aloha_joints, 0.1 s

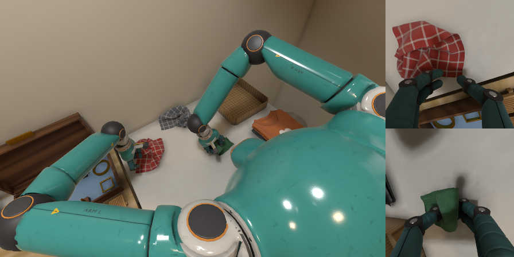R joints 117 15 -117 96 109 -65 9, 344 -26 828, -5 -36 -93, 12 92 -36, 6, tips 0 -13 147, 12 8 148, -12 12 148. L joints 82 76 -85 104 -92 65 -160, 467 307 862, 8 -4 -100, -89 44 -8, 26, tips 0 22 145, 12 -21 147, -12 -21 147. Torso joints 474. Base. Camera 1 254 1545, 55 -27 -79, -53 -85 -8
[1.428, 1.329, -1.487, 1.814, -1.599, 1.130, -2.795, 0.20, 0.000, 0.022, 0.145, 0.012, -0.021, 0.147, -0.012, -0.021, 0.147, 2.041, 0.260, -2.050, 1.683, 1.910, -1.137, 0.159, 0.05, 0.000, -0.013, 0.147, 0.012, 0.008, 0.148, -0.012, 0.012, 0.148, 0.474, 0.000, 0.000, 0.000]

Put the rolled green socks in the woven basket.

[1.429, 1.329, -1.487, 1.815, -1.599, 1.131, -2.793, 0.20, 0.000, 0.022, 0.146, 0.012, -0.021, 0.147, -0.012, -0.021, 0.147, 2.064, 0.312, -2.035, 1.739, 1.900, -1.115, 0.167, 0.00, 0.000, 0.002, 0.141, 0.012, -0.003, 0.143, -0.012, 0.000, 0.143, 0.474, 0.000, 0.000, 0.000]
